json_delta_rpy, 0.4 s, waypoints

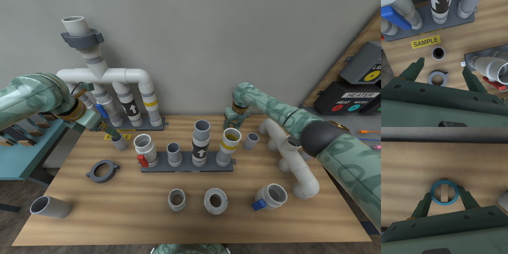R 638 -215 738, 1 2 -100, 25 -97 -1, 66. L 494 311 888, 24 -12 -96, -43 -90 1, 94. Base. Head 0 50. Camera 184 0 1273, 64 0 -77, 0 -100 0

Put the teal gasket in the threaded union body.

{"right": {"position": {"x": -63.9, "y": 23.6, "z": 143.7}, "rotation": {"roll": 0.0, "pitch": 0.3, "yaw": 0.0}, "grip": 0.56}, "left": {"position": {"x": 0.0, "y": -0.1, "z": 0.0}}, "base": {"forward": 0.0, "left": 0.1, "turn_left": 0.0}}
